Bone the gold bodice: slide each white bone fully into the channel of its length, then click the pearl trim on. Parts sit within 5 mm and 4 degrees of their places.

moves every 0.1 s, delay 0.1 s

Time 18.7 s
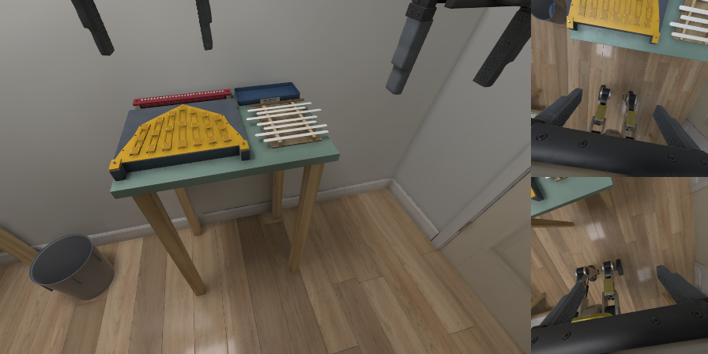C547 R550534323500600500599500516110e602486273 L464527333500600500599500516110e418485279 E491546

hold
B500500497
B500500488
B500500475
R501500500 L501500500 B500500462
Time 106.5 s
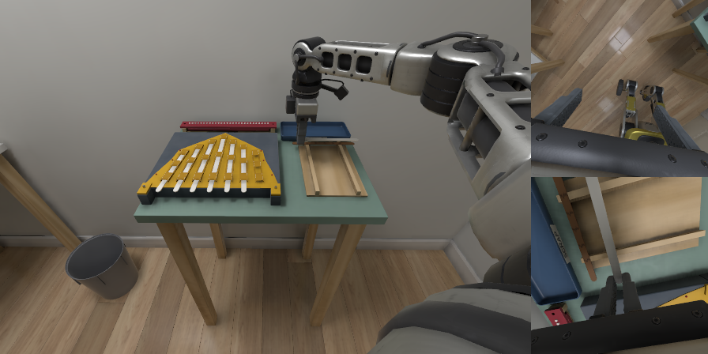C542 R521589392500600500499500400011e564529335 L401528260500600500586500552110e383499195 E469541

hold
hold
hold
R499500497500498501500
R497500492500495501500
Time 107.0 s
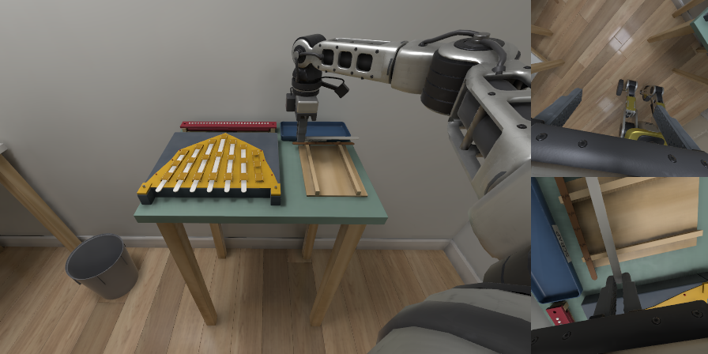C542 R521588392500600500499500400011e564528334 L401528260500600500586500552110e383499195 E469541

R496500485500491500500
R494500478500486500500
R492500473500483500500
R491500471499482500500
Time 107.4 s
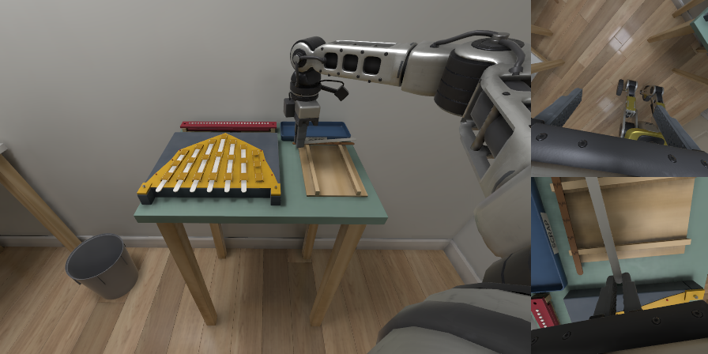C542 R519588385500600500516500401011e568528333 L401528260500600500586500552110e383499195 E469541

R491500471499481500500
R492500470499481500500
R491500470500481500500
R491500470500481500500
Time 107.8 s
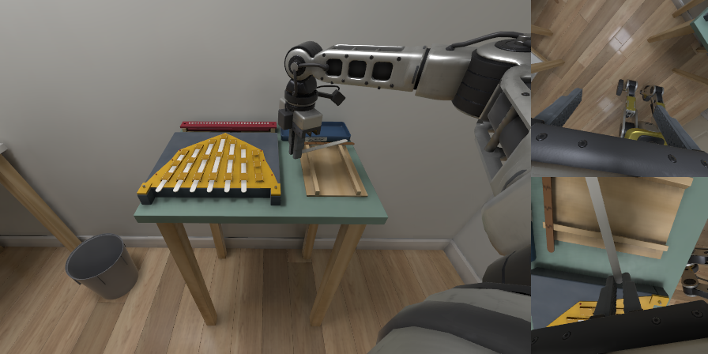C542 R515588372500600500542500409011e574528331 L401528260500600500586500552110e383499195 E469541

R491500470499481500500
R492500470499481500500
R492500470499481501500
R491500470499481501500
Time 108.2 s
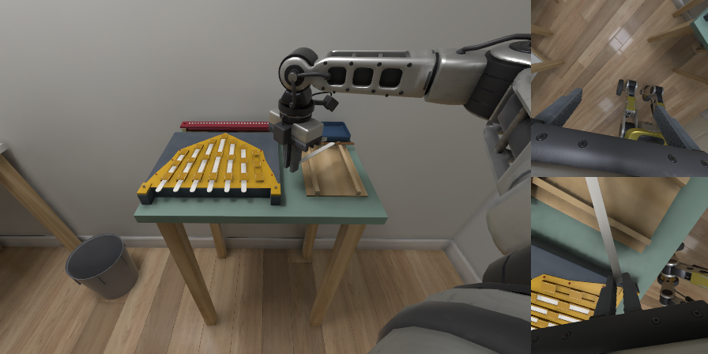C542 R511588359500600500566500425011e577528329 L401528260500600500586500552110e383499195 E469541

R491500470500481500500e502497499
R491500470500481500500e500497500
R491500470499481500500e498497501
R492501470499481500500
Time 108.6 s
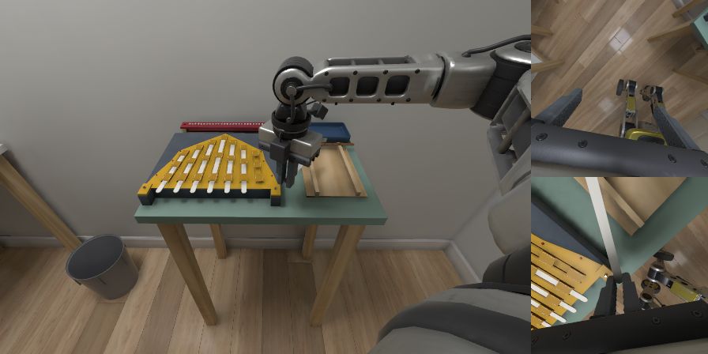C542 R508589346500600500585500447011e578528329 L401529260500600500586500552110e383499195 E469541

R492500470500481500500
R491500470500481500500
R491501470499481500500
R491503470499481500500
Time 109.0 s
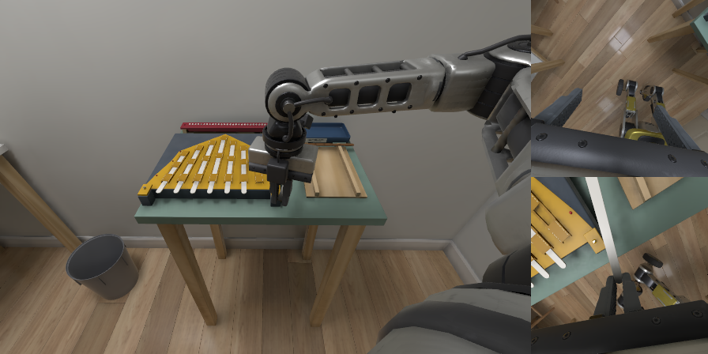C542 R504589333500600500596500473011e576528330 L401529260500600500586500552110e383500195 E469541

R492507470500482500500
R492511471500482500500
R493512474499483500500
R493512479499486500500
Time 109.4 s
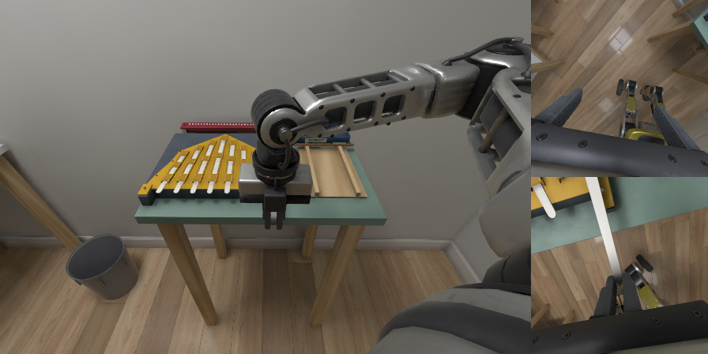C542 R500593321500600499600500500011e572529332 L401529260500600500586500552110e383500195 E469541

R496509486500491500500
R498506492e496499502
R499503497500499501500
hold
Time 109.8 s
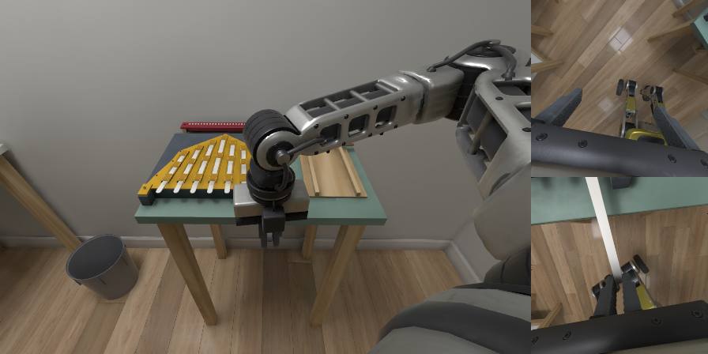C542 R499596315500600499599500511011e568530333 L401529260500600500586500552110e383499195 E469541

hold
hold
R500501500500500499500
R500502501
R500503501499499500500
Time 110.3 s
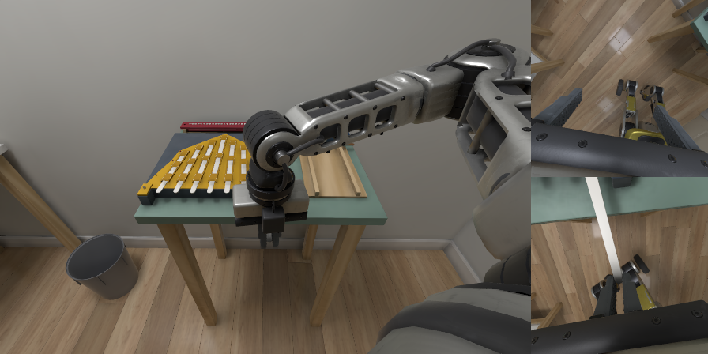C542 R499596315500600499599500512011e568530333 L401529260500600500586500552110e383499195 E469541

R500504502499499500500
R500503503
R499502504
R499501508
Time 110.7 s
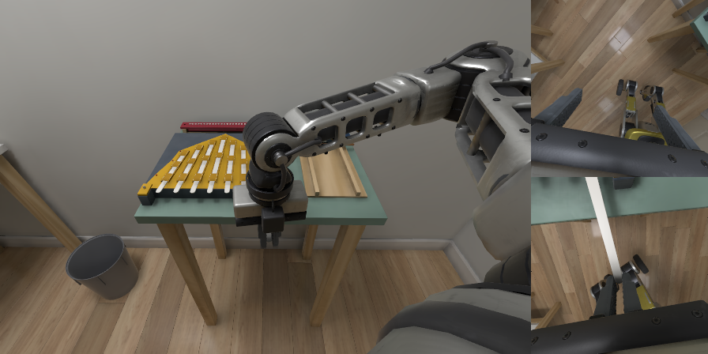C542 R499598316500600498599500513011e568530333 L401529260500600500586500552110e383499195 E469541

R499501511499500500500
R499500511
R499500508
hold
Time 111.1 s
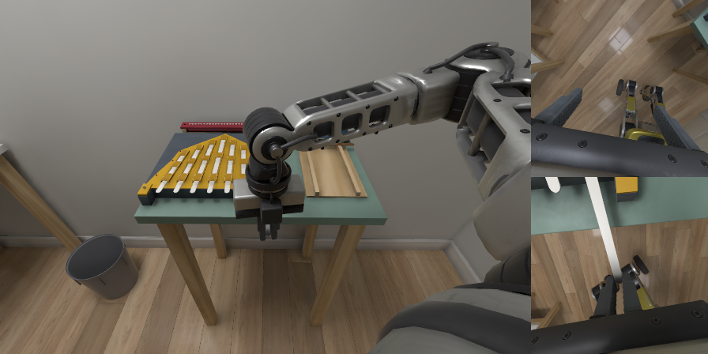C542 R498598320500600497599500513011e568531333 L401529260500600500586500552110e383499195 E469541

hold
hold
R499500509
R497500520
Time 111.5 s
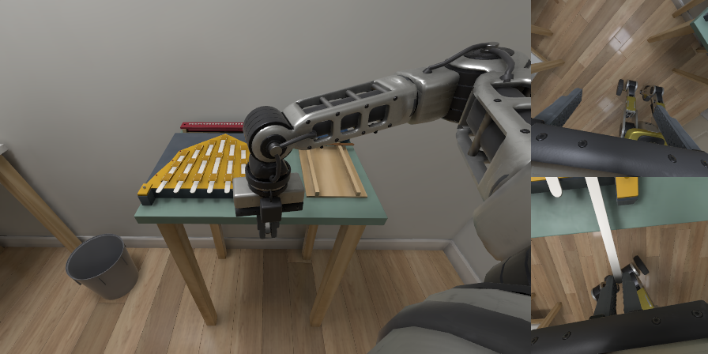C542 R498598321500600497599500513011e568531333 L401529260500600500586500552110e383499195 E469541

R496500534
R494500544
R494500547
R495500542e490498503
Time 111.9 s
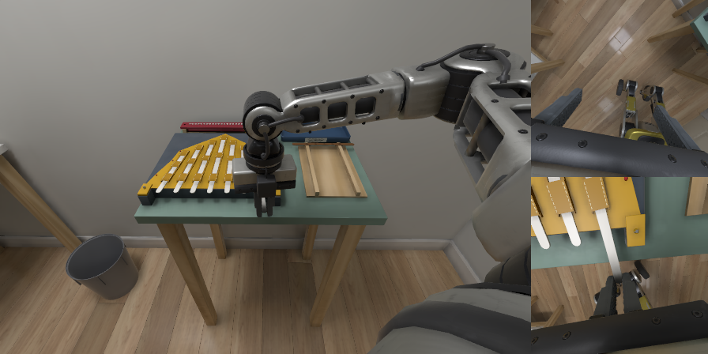C542 R496598337500600497599500513011e567531334 L401529260500600500586500552110e383499195 E469541

R497500530e493497502
R498500518
R498500510
R499500505
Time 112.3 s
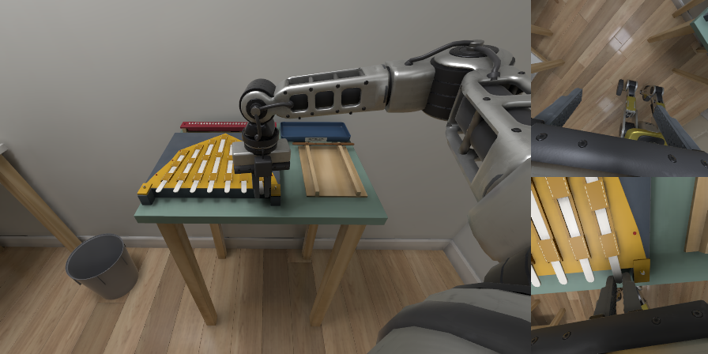C542 R495598348500600497599500513011e564530335 L401528260500600500586500552110e383499195 E469541

hold
hold
R500500500500500500510
R500500500500500500504
hold
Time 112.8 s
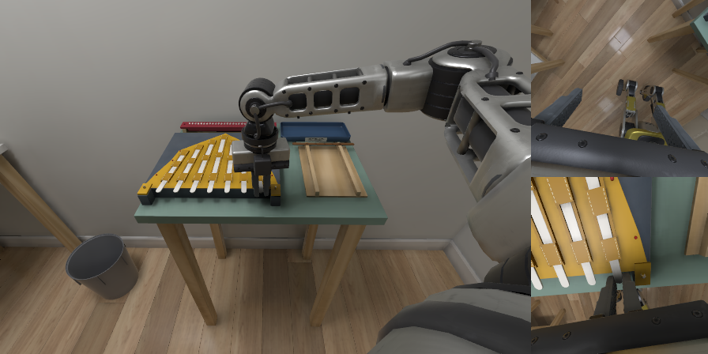C542 R495598349500600497599500513012e564530335 L401528260500600500586500552110e383499195 E469541

hold
R500499500
R500496500
R500492500
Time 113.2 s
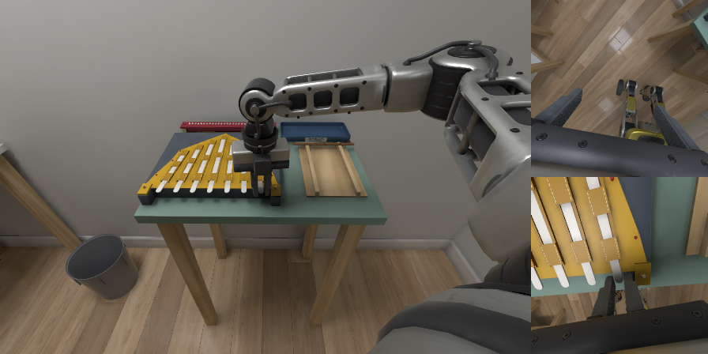C542 R495598349500600497599500513015e564530335 L401528260500600500586500552110e383499195 E469541

R501485501500501500500
R502479502500503500535
R505478506500507500500
R509481510500511500500
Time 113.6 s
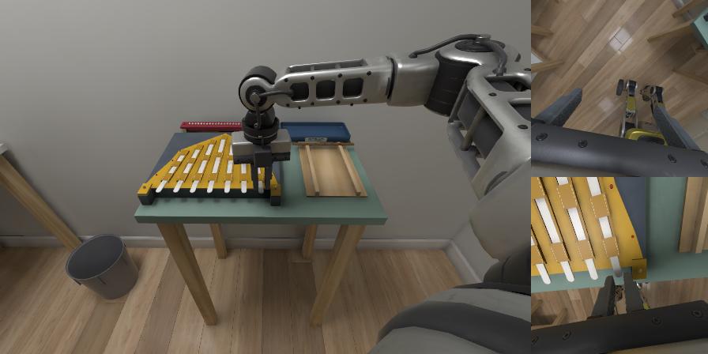C542 R495592349500600497599500511026e565528334 L401528260500600500586500552110e383499195 E469541

R512488514500515500500
R514494516500518500500
R516498517500519499500
R516500517500519499500
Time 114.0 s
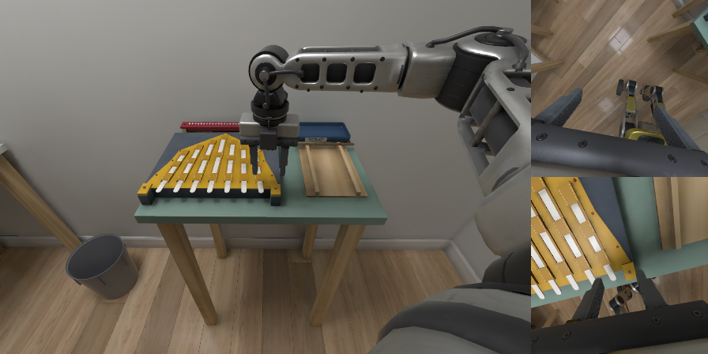C542 R500586355500600497599500490050e568527333 L401528260500600500586500552110e383499195 E469541

R516501517500519500500
R515500517501519500500
R515500517501519500500
R515500517500519500500
